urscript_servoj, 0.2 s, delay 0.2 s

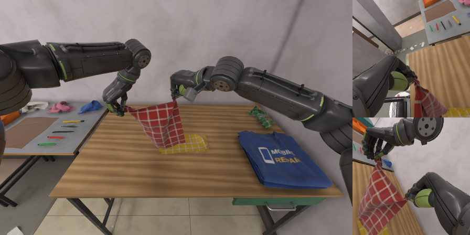R joints 97 33 -77 100 64 -50 28, 570 2 1170, 42 22 -88, 59 67 45, 0, tips 12 48 123, 22 48 125, 2 54 128, -12 47 122, -28 49 109. L joints 121 18 -118 68 101 -110 150, 555 212 1122, 16 -4 -99, 31 -94 9, 0, tips 13 -48 122, 22 -49 125, 4 -48 126, -13 -47 122, -27 -49 109. Torso joints 421. Base. Head 0 36. Camera 112 0 1406, 81 0 -59, 0 -100 0
servoj([1.6890, 0.5797, -1.3385, 1.7512, 1.1169, -0.8713, 0.4929]) # right
rq_move(255) # right
set_thumb([0.012, 0.048, 0.123]) # right
set_index([0.022, 0.048, 0.125]) # right
set_middle([0.002, 0.054, 0.128]) # right
set_ring([-0.012, 0.047, 0.122]) # right
set_little([-0.028, 0.049, 0.109]) # right
servoj([2.1114, 0.3094, -2.0593, 1.1870, 1.7608, -1.9271, 2.6170]) # left
rq_move(255) # left
set_thumb([0.013, -0.048, 0.122]) # left
set_index([0.022, -0.049, 0.125]) # left
set_middle([0.004, -0.048, 0.126]) # left
set_ring([-0.013, -0.047, 0.122]) # left
set_little([-0.027, -0.049, 0.109]) # left
set_torso([0.421])
set_base([0.000, 0.000, 0.0000])
set_head([0.0005, 0.6284])

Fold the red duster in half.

servoj([1.7532, 0.5598, -1.3583, 1.6521, 1.3598, -0.8160, 0.0888]) # right
set_thumb([0.021, 0.083, 0.100]) # right
set_index([0.018, 0.025, 0.112]) # right
set_middle([0.005, 0.037, 0.119]) # right
servoj([2.1348, 0.2738, -2.1398, 1.1586, 1.8888, -1.8961, 2.7888]) # left
set_thumb([0.021, -0.081, 0.100]) # left
set_index([0.018, -0.025, 0.112]) # left
set_middle([0.005, -0.036, 0.119]) # left
set_ring([-0.013, -0.048, 0.122]) # left
set_torso([0.420])
set_head([0.0005, 0.6302])
